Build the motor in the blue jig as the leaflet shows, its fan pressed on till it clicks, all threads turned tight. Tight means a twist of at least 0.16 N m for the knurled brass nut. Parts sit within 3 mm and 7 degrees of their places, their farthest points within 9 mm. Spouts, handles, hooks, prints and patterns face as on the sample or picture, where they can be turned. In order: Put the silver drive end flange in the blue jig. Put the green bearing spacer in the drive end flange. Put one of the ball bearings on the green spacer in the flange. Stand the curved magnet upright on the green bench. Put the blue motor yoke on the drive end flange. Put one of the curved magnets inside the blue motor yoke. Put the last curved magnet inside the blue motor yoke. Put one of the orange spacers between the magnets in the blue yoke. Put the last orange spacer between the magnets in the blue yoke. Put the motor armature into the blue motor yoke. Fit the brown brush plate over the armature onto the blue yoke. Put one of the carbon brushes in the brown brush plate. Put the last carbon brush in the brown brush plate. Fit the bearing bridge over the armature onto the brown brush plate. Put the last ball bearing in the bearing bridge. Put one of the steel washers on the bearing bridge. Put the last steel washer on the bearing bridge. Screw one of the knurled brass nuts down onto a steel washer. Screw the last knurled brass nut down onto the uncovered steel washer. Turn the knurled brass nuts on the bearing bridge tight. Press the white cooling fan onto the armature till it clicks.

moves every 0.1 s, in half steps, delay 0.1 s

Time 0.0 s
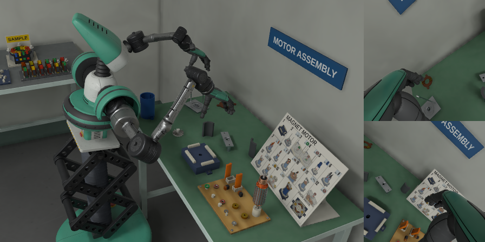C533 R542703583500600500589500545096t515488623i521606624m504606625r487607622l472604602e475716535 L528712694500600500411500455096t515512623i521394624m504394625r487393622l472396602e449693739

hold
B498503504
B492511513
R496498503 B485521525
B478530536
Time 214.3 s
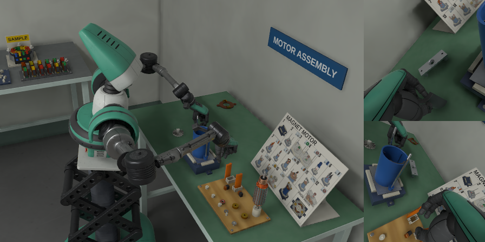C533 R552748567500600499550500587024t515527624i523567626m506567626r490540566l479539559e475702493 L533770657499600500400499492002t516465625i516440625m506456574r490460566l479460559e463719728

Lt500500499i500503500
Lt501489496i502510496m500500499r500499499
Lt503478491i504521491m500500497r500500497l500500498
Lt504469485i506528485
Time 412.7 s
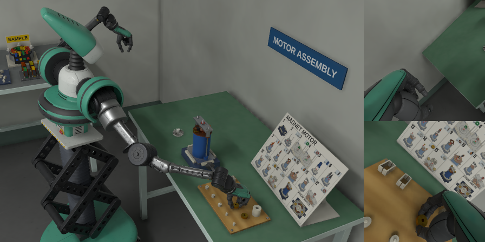C533 R566783534500600499589500545017t515531625i524563626m506563625r491540558l479539553e470740557 L432707742499600499403499474008t515469624i515437626m507456574r490460566l478461559e349712763

R500422500500490500500r499501499l500501499
R500404498500486500500t502518494
R497396505500484500500r500501499l500501499
R491396518500482500500t502518495r500501499
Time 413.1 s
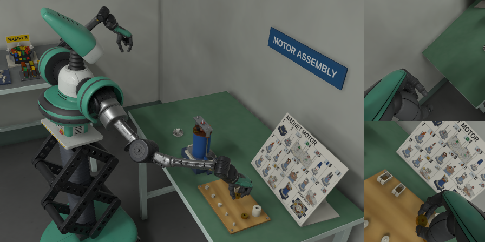C533 R566767534500600499586500551017t515531625i525563626m506563625r490542557l479541551e473733555 L432707742499600499403499474008t515469624i515437626m507456574r490460566l478461559e349712763

R483404538500480500500
R471418559500480500500
R464438576500482502500t503519494i498489497m499492497r500501500
R460456587500482502500
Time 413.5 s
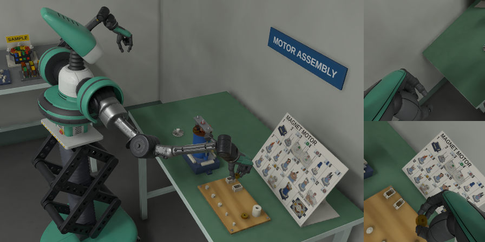C533 R563747542501600499578500562017t515531625i525563626m506563625r490542556l478541551e473728554 L432707742499600499403499474008t515469624i515437626m507456574r490460566l478461559e349712763

R457464592502482502500
R455468594502482502500e489530504
R455468594502484502500e491522504
R456470596502484502500
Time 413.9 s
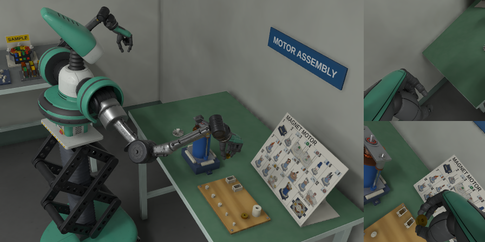C533 R554738561501600498569501572017t516531625i525563626m506563625r490543556l478541551e471735555 L432707742499600499403499474008t515469624i515437626m507456574r490460566l478461559e349712763

R458468596502482502500
R457470594502482502500e497494493
R458468596502484502500e496486489
R456468596502484502500
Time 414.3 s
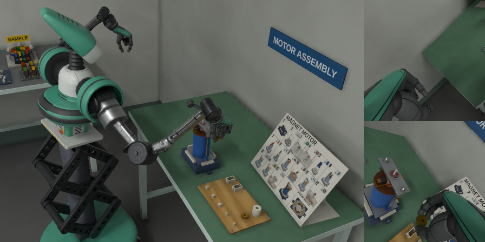C533 R545731582500600498560501580017t516531625i525563626m506563625r490543556l478541551e470737555 L432707742499600499403499474008t515469624i515437626m507456574r490460566l478461559e349712763

R456468596502484502500
R456468596502482502500
R458468596502482502500
R458470596502482500500
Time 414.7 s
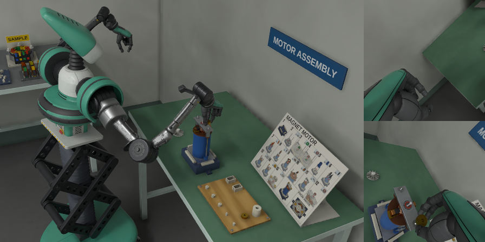C533 R536724602500600498549502587017t516531625i525563626m506563625r490543556l478541551e472733555 L431707742499600499403499474008t515469624i515437626m507456574r490460566l478461559e349712763

R460486587502484500500
R469512569502484502500e504486497
R480528545502488502500e498504498
R492532520502494502500t501519494i497488496e494518501
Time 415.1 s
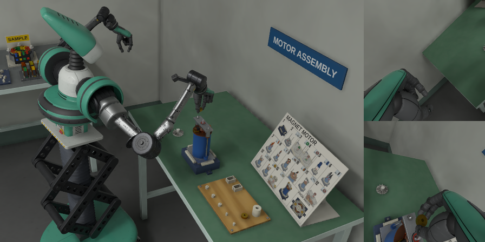C533 R528722620500600498538502592017t516531625i525563626m506563625r490543556l478541551e475727555 L431707742499600499403499474008t515469624i515437626m507456574r490460566l478461559e349712763

R499524504e492520500
hold
R500502500502500500500
hold
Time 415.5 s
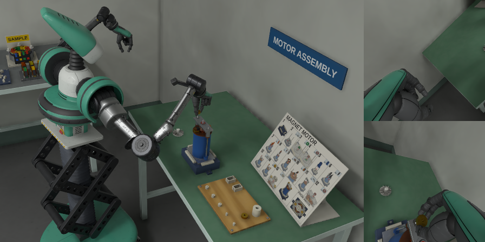C533 R528727622500600499536501593017t515531625i524563626m505563625r490543556l478541551e474730555 L432707742499600499403499474008t515469624i515437626m507456574r490460566l478461559e349712763

hold
R502504500500500502500
R502510502503500504500
R503514504503500506500
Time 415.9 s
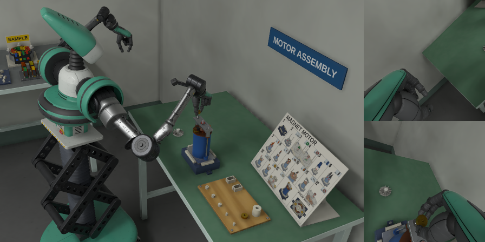C533 R528727623499600499535501594017t515531625i524563626m505563625r490543556l478541551e474731555 L431707742499600499403499474008t515469624i515437626m507456574r490460566l478461559e349712763

R503516504
R502514502500500502500
R500512500500500502500
hold
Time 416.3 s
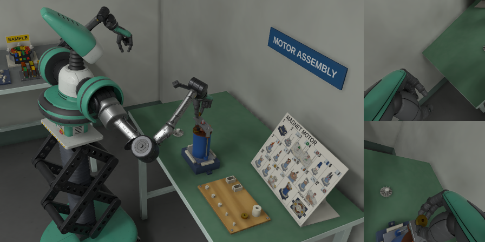C533 R528731623497600501535501594017t515531625i524563626m505563625r490543556l478541551e473732555 L432707742499600499403499474008t515469624i515437626m507456574r490460566l478461559e349712763

hold
hold
R500502500500524500500
R498502500500550500500
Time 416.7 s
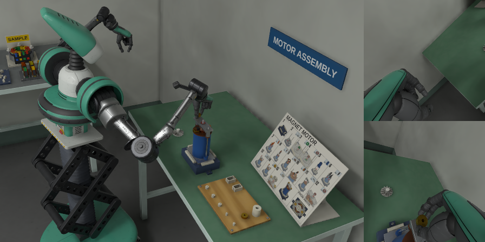C533 R528731623496600501537501593017t515531625i524562626m505563625r490543556l478541551e473733555 L431707742499600499403499474008t515469624i515437626m507456574r490460566l478461559e349712763

R498502500500580500500
R498502500500604500500
R498502500500614500500
R498502500498616500500
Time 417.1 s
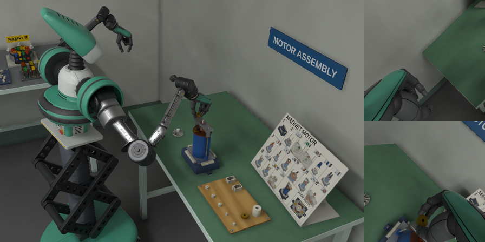C533 R528731623498600503585500553016t514531625i524562626m505563625r490543556l478541551e470736554 L431707742499600499403499474008t515469624i515437626m507456574r490460566l478461559e349712763

R498502502498616500500
R498504502500614500500
R498504500500608500500
R499504496498604500500t505518494m501492497e522306530
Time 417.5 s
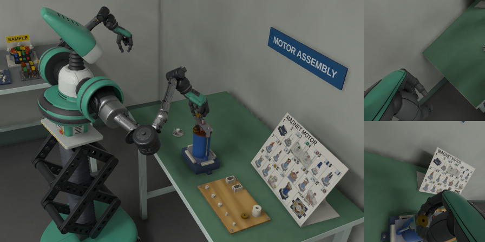C533 R528731624502600504596499472016t513531625i524562626m505563625r490543556l478541551e475719553 L431707742499600499403499474008t515469624i515437626m507456574r490460566l478461559e349712763

R499506496496608501500
R500506498496614503500t502519494m500494498e513330599
R502506498498616502500e497344619
R501504496498618500500e490376626
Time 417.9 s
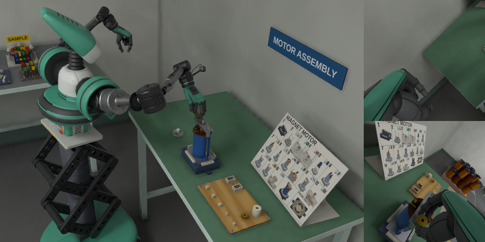C533 R528731624505600500547498412017t516530625i524562626m506562624r490543556l478541551e479680565 L431707742499600499403499474008t515469624i515437626m507456574r490460566l478461559e349712763

R503504495498620500500
R503504495500618500500
R503504493500588500500
R503504493500542500500
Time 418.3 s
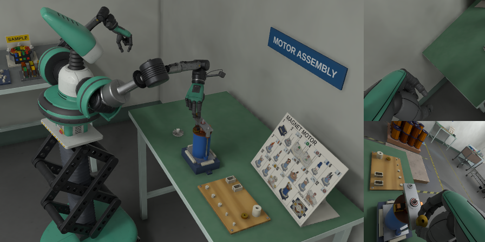C533 R528731624505600496466499406017t515530625i524561625m506562624r490543556l478541551e481665587 L431707742499600499403499474008t515469624i515437626m507456574r490460566l478461559e349712763

hold
hold
R501504496t505520494i498492497m500495498
Rt502510498i499496499m500498499
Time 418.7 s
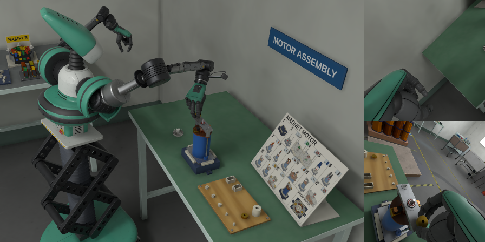C533 R528731624505600496456499410017t513529625i524560625m506562624r490543556l478541551e482666589 L431707742499600499403499474008t515469624i515437626m507456574r490460566l478461559e349712763

Rt499500500i501500500m500500501
Rt500499500i500501500m500501500
Rt500499500i500502500m500502500
Rt501499500i500503500m500503500
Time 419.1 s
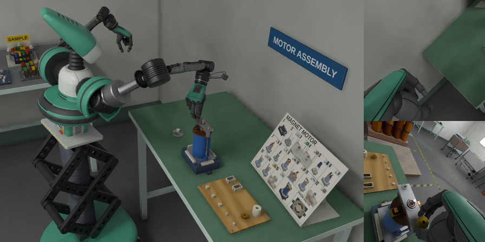C533 R528732624505600496456499410021t513526625i524561625m506563625r490543556l478541551e482666589 L431707742499600499403499474008t515469624i515437626m507456574r490460566l478461559e349712763

Rt501498499i500504500m500504500
Rt502498499i500505500r500500503l501498502
Rt502499499i500504500m500502500r500500504l500498505
Rt501501500r500499503l500499504
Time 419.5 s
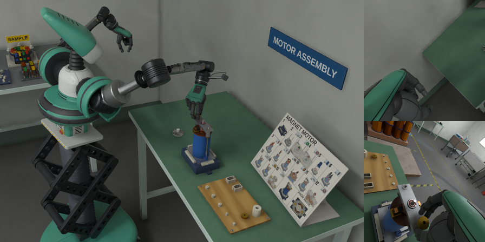C533 R528732624505600496456498410028t514524624i524566625m506567625r490543558l479540552e482666589 L432707742499600499403499474008t515469624i515437626m507456574r490460566l478461559e349712763

Rr500498505l500500503
R500498500501482504500r500498505
R498496502503456507500m500501501r500500503l500500502
R498496502504430509500r500500502
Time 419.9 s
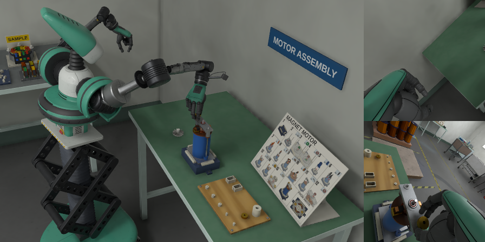C533 R528732624503600497465498406028t515524625i524568625m506567625r490541564l478540556e482666588 L432707742499600499403499474008t515469624i515437626m507456574r490460566l478461559e349712763

R498498500503408506500l500500502
R498500500502394502500t500501500
R498500500500392500500r500499501l501500502
R498500502500392500500e469528414
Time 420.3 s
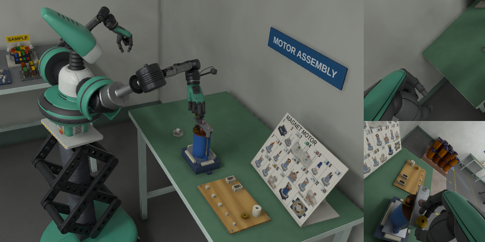C533 R528731624500600499533499406028t515525625i524568625m506568626r490541565l478539558e478666578 L431707742499600499403499474008t515469624i515437626m507456574r490460566l478461559e349712763

R498500502502392500500
R498500502502394500500
R497500507500400500500e462558418
R498500509500400498500e439512440
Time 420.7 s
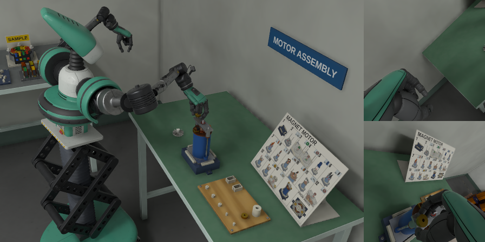C533 R528732624500600500590500457027t515526625i524568625m506568626r490540566l479539559e471677558 L431707742499600499403499474008t515469624i515437626m507456574r490460566l478461559e349712764

R499496504500398498500e430500446
R498496502500396500500
R500496500500398500500
R502496498502400500500
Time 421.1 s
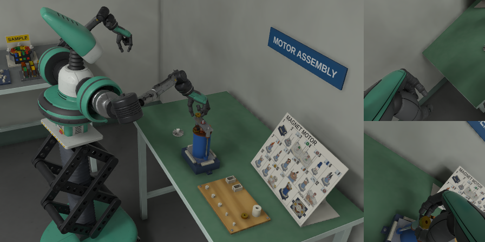C533 R528732625500600498595500531027t515526625i524568625m506568626r490540566l479539559e459681547 L431707742499600499403499474008t515469624i515437626m507456574r490460566l478461559e349712763

R504496497502402500500e504558481
R504496499500402500500
R502498502500398500500
R502498500500392500500
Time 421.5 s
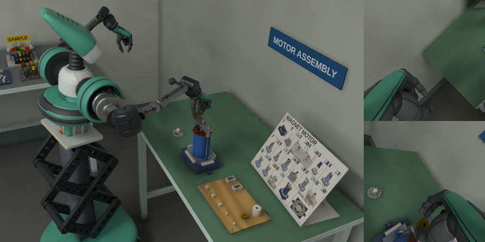C533 R528731624501600498550501586029t516524625i524568625m506568626r490540566l479539559e459691543 L431707742499600499403499474008t515469624i515437626m507456574r490460566l478461559e349712763

R502498500500390500500
R504498499498390500500
R504498499498390500500t498505499
R502498500498396500500t497506499
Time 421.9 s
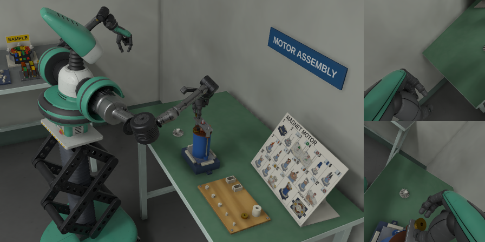C533 R528731624501600499473501596031t516522625i524568625m506568626r490540566l479539559e474704551 L431707742499600499403499474008t515469624i515437626m507456574r490460566l478461559e349712763

R500498500498432500500t497506498
R498498500498472502500t498506498
Rt500505499
R497498496498500500500t501505499
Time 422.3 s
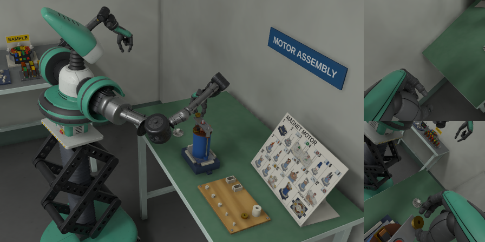C533 R529731625501600500436501577029t513524624i524568625m506568626r490540566l479539559e485713564 L432707742499600499403499474008t515469624i515437626m507456574r490460566l478461559e349712763

hold
Rt502502500i500498500m500497500
R498500490496504501500t502500500i500495500m500494499
R497500482496510501500i500495500m500494499
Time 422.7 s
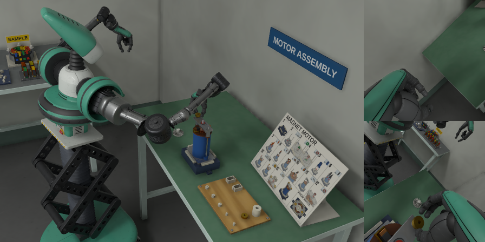C533 R529731624501600499436501577027t513524624i524567625m506567626r490540566l479539559e485713564 L432707742499600499403499474008t515469624i515437626m507456574r490460566l478461559e349712763

R497502484498546500500i500495500m500495500
R499502494500586500500t501500500i500495500m500496500
R499500496500608500500i500499500m501500500e416430416
R500500498500614500500t500505500i499498499m500498499r500500499
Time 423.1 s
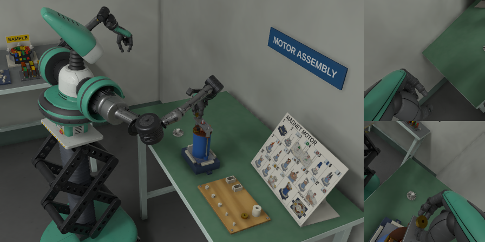C533 R528732622500600497474503596022t515525624i524562626m506562626r490540566l479539559e478708555 L432707742499600499403499474008t515469624i515437626m507456574r490460566l478461559e349712763

R502502498500616498500t501511498i499495498m500495497r500500497l500500498
R502502498500614498500t501516496i499492497m499491496
R500500498502608498500r500500497l501500497e437428482
R499502496502602498500r500500497
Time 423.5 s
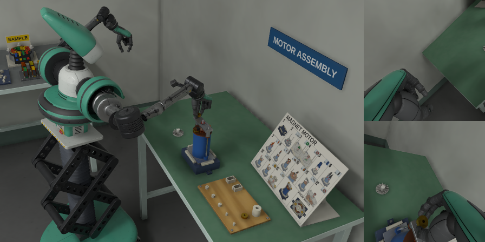C533 R528732622500600497554503584017t515529624i524561625m506563625r490540563l479540558e461694543 L431707742499600499403499474008t515469624i515437626m507456574r490460566l478461559e349712763

R499502496500600498500r500500497l501500498
R499502496498600498500r500500497l500500498e501446524
R499502496498602498500r500500497l500500498
R501502494498608498500e548468546
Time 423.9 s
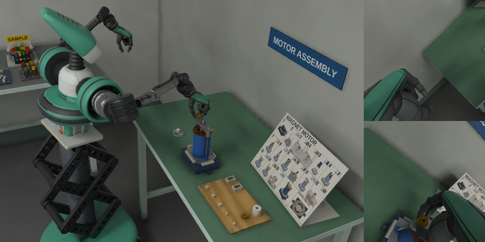C533 R528731623500600498596501527017t515530623i525561625m506563625r491540560l479540555e456680545 L432707742499600499403499474008t515469624i515437626m507456574r490460566l478461559e349712763

R501502494498612498500t501511497i498491497m500491496r500501498l500501498e561466561
R502502491498614498500e558454578
R502502491498612498500e549442594
R500500492498614498500t500513496i498492498m500494498r499501499l500501499e540442602
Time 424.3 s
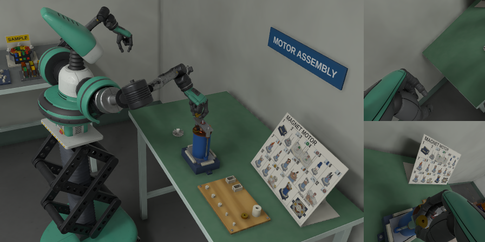C533 R528731623500600498586499449017t516528624i524560625m506561624r491541558l479541552e467672558 L431707742499600499403499474008t515469624i515437626m507456574r490460566l478461559e349712763

R500500492498614498500e537454605
R501500494496614501500
R501500494496616501500t499516496i498495498m500496499r500501499l500501499
R501500494498616498500
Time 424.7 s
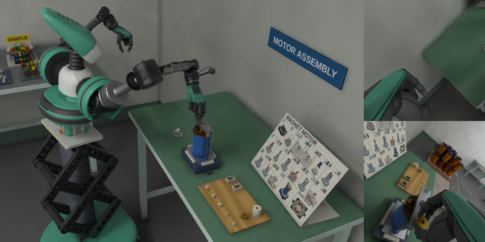C533 R528731623500600498521498402017t516527624i524559625m506560625r490541557l478542552e475663579 L431707742499600499403499474008t515469624i515437626m507456574r490460566l478461559e349712763

R501500494498600498500
R501500496498558500500
R501500496498520500500t504515495m500495497r500501500
hold
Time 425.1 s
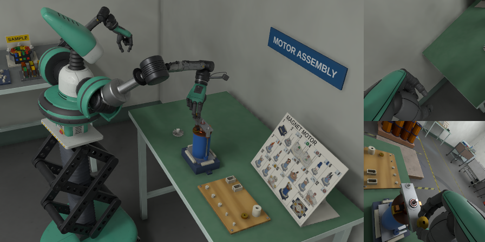C533 R528731623500600498465498406017t512528624i523559624m506561625r490542556l478542551e480663590 L432707742499600499403499474008t515469624i515437626m507456574r490460566l478461559e349712763

hold
Rt502510498i500497499m500496499
Rt500502500i500499500m500499500
Rt499499500i500501500m500501500
Rt500499500i500502500m500502500
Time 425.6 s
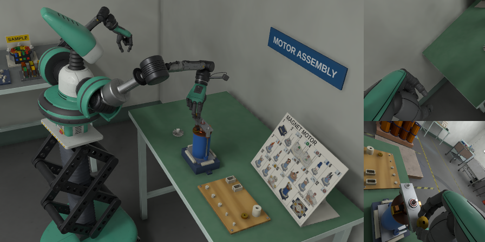C533 R528731623500600498465498406018t513527624i523559625m506561625r490543556l478542551e480663590 L431707742499600499403499474008t515469624i515437626m507456574r490460566l478461559e349712763

Rt500499500i500503500m500502500
Rt500499500m500503500
Rm500502500
Rt501500500
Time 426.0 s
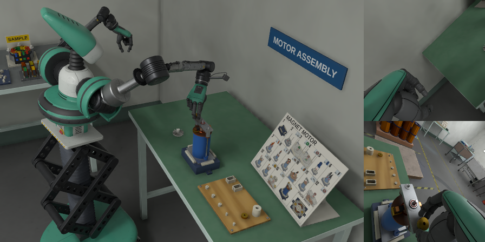C533 R529731623500600498465498406024t512524624i523562625m506564625r490543556l478542551e480663590 L432707742499600499403499474008t515469624i515437626m507456574r490460566l478461559e349712763

R498498500500492500500
R496496503502468498500
R495496505504440497500
R494496503502414500500i500504500m500503500r500499502l500499501
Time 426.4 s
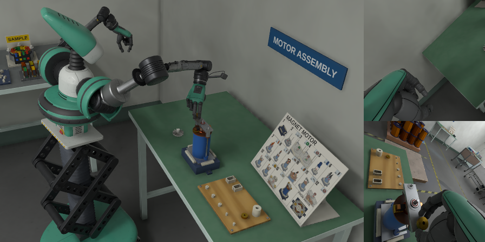C533 R528731623501600498480499402025t513524624i523562625m506565625r490543556l478542551e480663589 L432707742499600499403499474008t515469624i515437626m507456574r490460566l478461559e349712763

R496498501500398500500t501502500i500505500r500500504l501498505
R498500500500392500500r500499504
R498500500500392500500l500500503
R498500502500392500500t501501501i500501501r500500502l500500502e467546403
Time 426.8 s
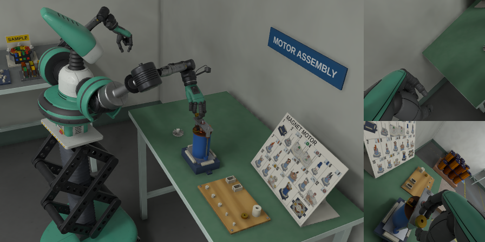C533 R528731623501600499552498415027t514525624i523567625m506568625r490542560l479540555e474664575 L431707742499600499403499474008t515469624i515437626m507456574r490460566l478461559e349712763

R498500502500392500500r500500502
R499500504500390500500l500500502e454558409
R497498507500390498500m501500500r500500502e440540424
R497496505500392498500l500500501
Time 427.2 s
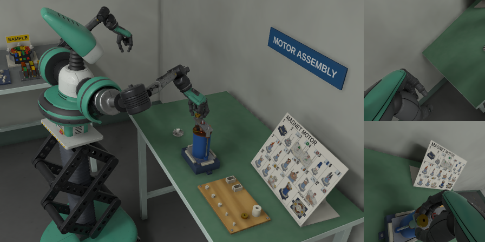C533 R528731623501600499598499479027t515526625i523568626m506568625r490542562l478540557e466675555 L432707742499600499403499474008t515469624i515437626m507456574r490460566l478461559e349712763

R498498502500394500500r500500502
R502496500500398500500
R502496498500404498500r500499501l500499501
R502496498500402498500r500499501e515570483
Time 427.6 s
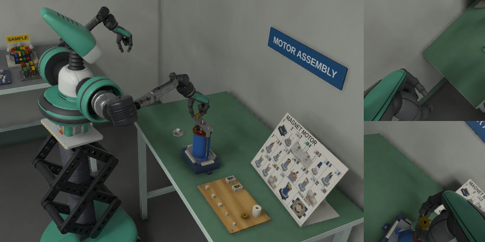C533 R528731623501600498585500553027t515526625i523568626m507568625r490542564l478540558e455682544 L431707742499600499403499474008t515469624i515437626m507456574r490460566l478461559e349712763

R502498500500398500500l501499501
R502498500498394500500r500499501
R502498498498392498500
R502498500498390500500
